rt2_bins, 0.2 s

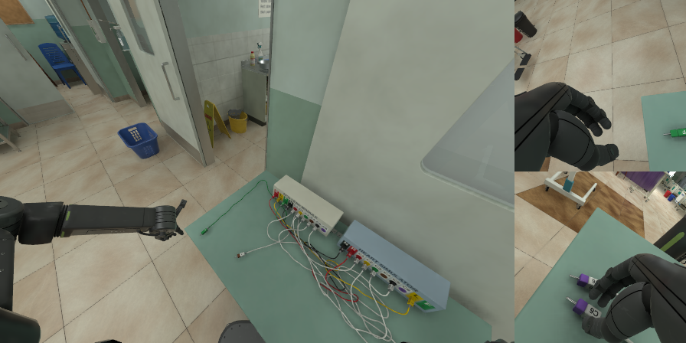R 6 -563 24, -13 -9 -99, -62 79 1, 19, tips 13 24 104, 20 55 106, 5 55 105, -8 34 55, -18 33 50. L 432 310 172, 9 -29 -95, -25 -93 26, 17, tips 13 -24 105, 20 -54 105, 5 -54 105, -8 -33 56, -18 -33 50. Base. Camera 133 -1 813, 70 0 -71, 1 -100 0

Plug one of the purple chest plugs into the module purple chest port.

0 127 128 125 128 128 128 195 128 128 128 128 128 128 128 128 128 128 128 128 128 128 128 128 128 128 128 128 128 202 128 128 128 128 128 128 128 128 128 128 128 128 128 128 128 128 128 128
